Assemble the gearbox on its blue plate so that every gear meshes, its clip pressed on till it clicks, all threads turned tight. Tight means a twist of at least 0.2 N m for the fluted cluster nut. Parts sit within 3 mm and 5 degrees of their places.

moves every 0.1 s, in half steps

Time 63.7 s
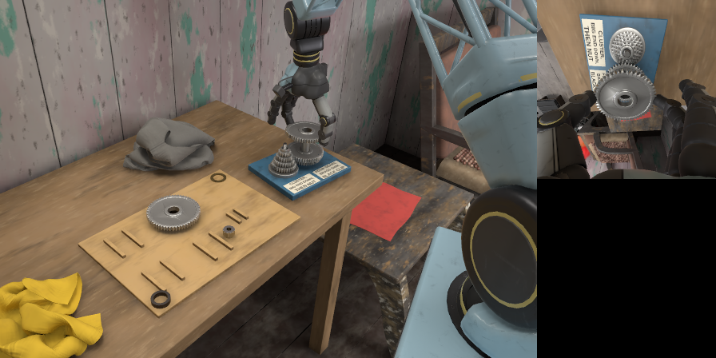C535 R530653529508600506434501575095t500437676i530595677m500556678r470600675e546508440

R501504497
R501506497502500499500
R502506499
R502504499
R502504499
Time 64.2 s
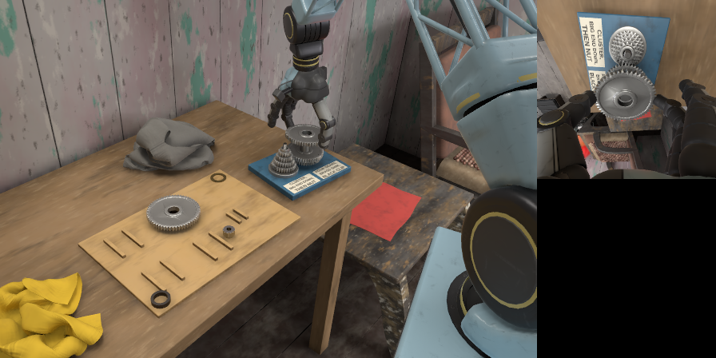C535 R530655529508599507434500575095t500437676i530595677m500556678r470600675e545509440

R502504499
R501508497
R502510499
R502510499
R502508499
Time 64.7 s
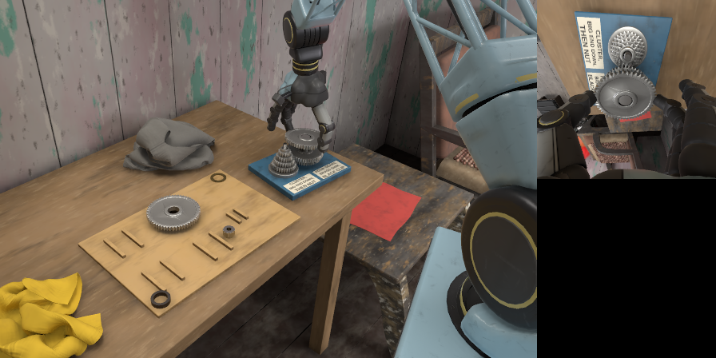C535 R530658529508599507434500575095t500438676i530595677m500556678r470600675e544511441

R502508499
R502508499
R503510501
R503510501
R502510499
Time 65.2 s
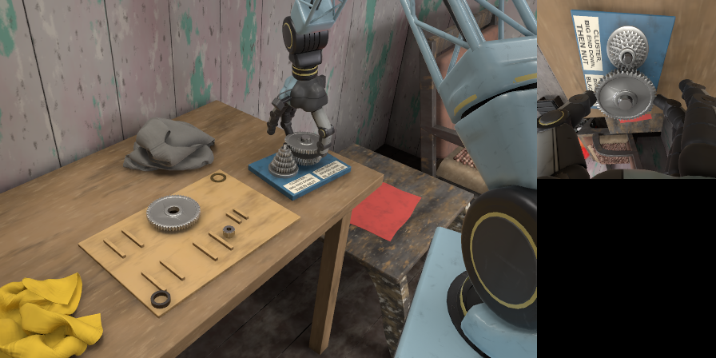C535 R530660529508599507434500575095t500438676i530595677m500556678r470600675e544512442

R502510499
R503510501
R503510501
R502510499
R502510499
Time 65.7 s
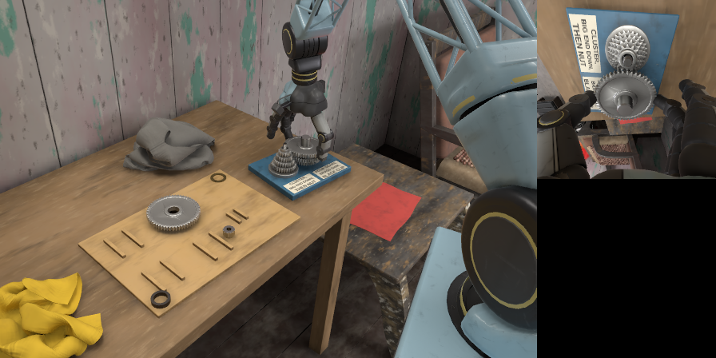C535 R530664529508599507434500575095t500438676i530595677m500556678r470600675e544514443

R502506499
R500496500
hold
hold
hold
